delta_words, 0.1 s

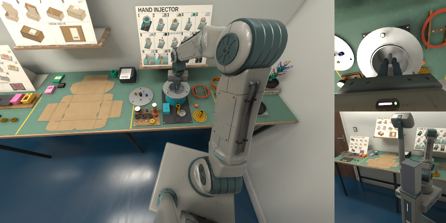R 61 533 515, 0 100 0, 100 0 -3, 13. Base. Camera 635, 0 85 53, 100 0 0

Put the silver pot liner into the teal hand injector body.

R down 8 close 6
